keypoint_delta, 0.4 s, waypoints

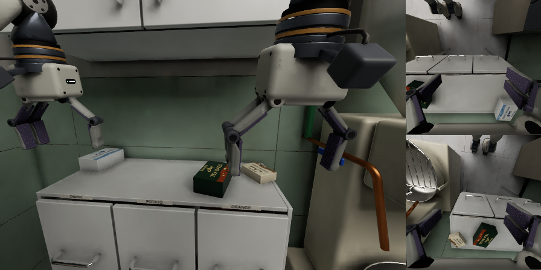R 106 92 211, -1 99 14, -100 -1 -1, 120. L -265 91 309, 2 100 8, -99 1 11, 120. Camera 1249, 0 22 98, 100 0 0

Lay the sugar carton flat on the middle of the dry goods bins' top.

R586526540493490555495494522 L410557589516464610515465600
